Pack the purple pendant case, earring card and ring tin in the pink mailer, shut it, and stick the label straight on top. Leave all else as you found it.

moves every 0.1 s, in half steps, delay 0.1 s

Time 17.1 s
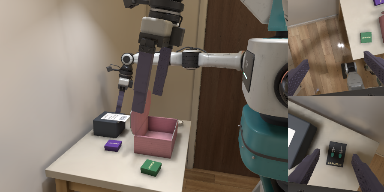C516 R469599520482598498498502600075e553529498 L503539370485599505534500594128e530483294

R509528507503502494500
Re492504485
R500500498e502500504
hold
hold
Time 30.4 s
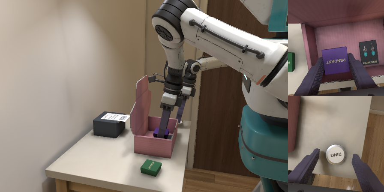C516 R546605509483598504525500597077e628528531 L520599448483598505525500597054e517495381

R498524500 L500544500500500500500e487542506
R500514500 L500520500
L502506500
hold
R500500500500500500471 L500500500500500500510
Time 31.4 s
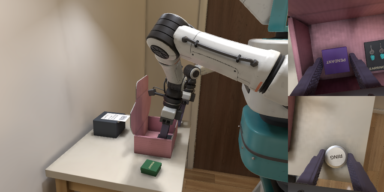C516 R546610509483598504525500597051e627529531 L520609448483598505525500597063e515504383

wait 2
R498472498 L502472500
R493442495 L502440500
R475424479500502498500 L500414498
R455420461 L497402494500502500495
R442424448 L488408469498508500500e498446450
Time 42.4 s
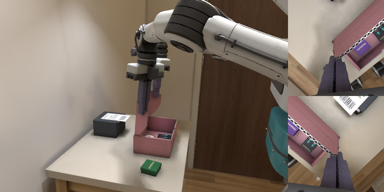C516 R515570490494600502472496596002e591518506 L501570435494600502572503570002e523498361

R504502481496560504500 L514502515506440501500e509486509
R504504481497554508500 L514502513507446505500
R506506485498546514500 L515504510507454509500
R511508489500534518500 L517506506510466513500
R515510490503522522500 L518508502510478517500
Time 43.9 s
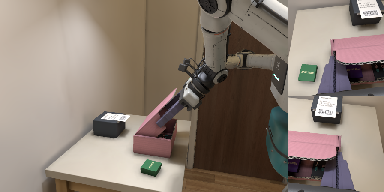C516 R528581482434573517528502596002e627531522 L516581436435574517524498597002e539481373

R498502500 L500500500
hold
hold
R504496500500500498540 L500500500
R520480496498498486540
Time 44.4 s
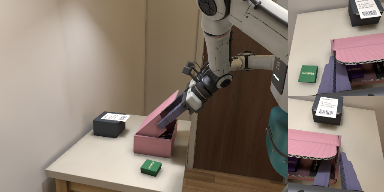C516 R528582482433572518527501596018e628532522 L516582436433572518524498597002e540481374

R535460492499494476540
R531454490511478477540
R519460492522462479522
R509462495526456483500
R507462495528454485500
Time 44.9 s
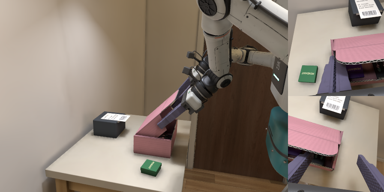C516 R535573480443581514510490599100e627525523 L516582436433572518524498597002e540481374

R507462495528452485500
R508462497528452485500e492472497
R508462497529452487500e491470495
R505462493529454487500e485468494
R483454476521466488500e452466485
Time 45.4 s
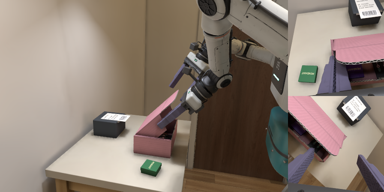C516 R537562479449585512463465586100e625518522 L516582436433572518524499597002e540481374

R461448458513480490500
R457456455506490495500
R463468462502496498500
R480482480500500500500
hold
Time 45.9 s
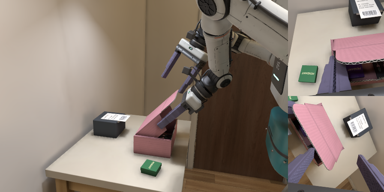C516 R529551470453587513445460573100e609510516 L516582436433572518524498597002e540481374

R500500500
hold
R498502500
R490510501
R484516504 L500500500500500500516
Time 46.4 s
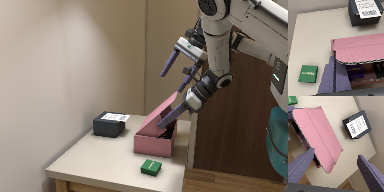C516 R528550469453587513445460574100e608509515 L516582436433572518524498597002e540481374

R488512503
hold
hold
hold
hold
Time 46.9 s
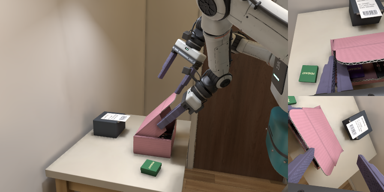C516 R526552470453587512445460573100e607510515 L516582436433572517524499597016e540481374

L502496500502502498500
L519480494503506490500
L532464482503512477500
L519464454503512471500
R500502500500502502500 L491470435503508470500
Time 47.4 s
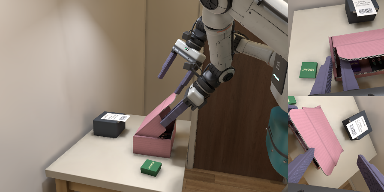C516 R526552470453587512445460574100e607510515 L520578434440577522529495596018e537478366

R504506500503502506500 L453464461498506468500
R512510497503500510500 L424458505494502466540
R516514496503500512500 L419468546494500468540
R516514498503500512500 L429484568497502474540e474546539
R514514498503500510500 L450508588500502480540e482550573
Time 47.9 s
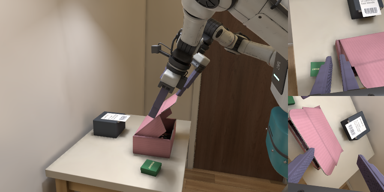C516 R528554469447584514449455573100e610512517 L507568430467591523530487595018e527481343

R514512498503500510500 L468530604502502486540e491558596
R508508499 L475542612503502488540
R502504500 L477540611503502490540
L479542595503500492540
L483544580501500494537
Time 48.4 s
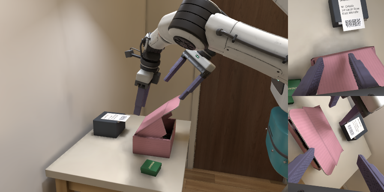C516 R531556468442580515452451572100e613514518 L497574457484596524529481594063e525499368

L489554562502502496500
L496576533
L499586510
L500576502e498534504
L502554502e502518504
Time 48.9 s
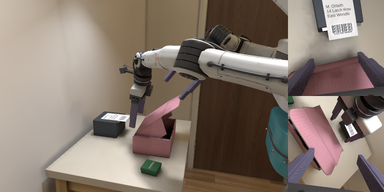C516 R531556468442580515451451572100e613514518 L494592470488596525528479594100e531518384

L502524502e500510504
L502506500e498504498
Le498500500
hold
hold
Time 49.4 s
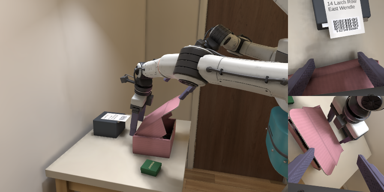C516 R531556468442580515452451572100e613514518 L495599470488596525528479594100e531521384

hold
L500500498500498500500
L499500494500496500500
L503502494500496500500
R500502500 L508502497
R502514500500498502500
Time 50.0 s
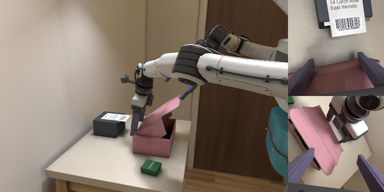C516 R531556468442580515451451572100e613514518 L495599469487596525526479594100e530520383

R502528500 L504500500
R504540502502498504500
R504550502503500508500
R496556504503502510500
R485556508503502512500
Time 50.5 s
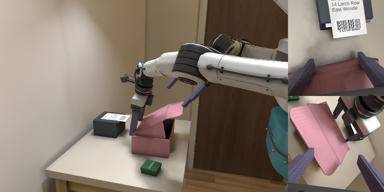C516 R534565467440579514450450571101e616518520 L494598469485596525526479594100e530519383

R473554509504504516500e496528498
R469550510506504515461
R465540510505502511500
R463532512503500510500
R475518509
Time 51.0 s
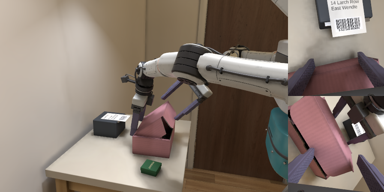C516 R527578469433572516456443570096e615525520 L495599469486596525526479594100e530519383

hold
hold
hold
hold
R504510498
R508518497500498500500
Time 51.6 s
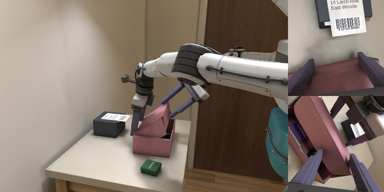C516 R525579470431571517457442569063e615527520 L495599469486596525526479594100e530519383

R512524497
R514526496
R512524497
R510522497
R506518499
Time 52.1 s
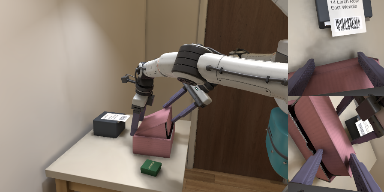C516 R528584469431570516457441569063e617530520 L495599469486596525526479594100e530519383

R504514500498500500523
R507516493
R509520489
R509516489
R507512493
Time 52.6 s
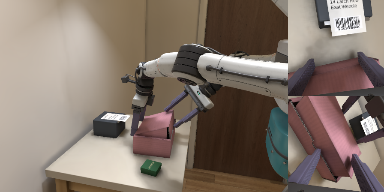C516 R530588468431570516457442569083e617532520 L495599469487596525526479594100e530519383

R506514495
R506520497
R508526497
R508530497
R506532497
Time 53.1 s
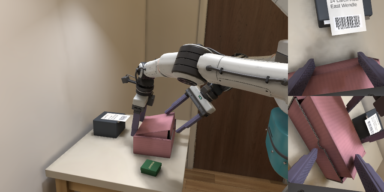C516 R532592467430570516457441569086e617535520 L496599469487596525526479594100e530520383

R504530500
R502524500
R502518500e498500498
R500512500
hold
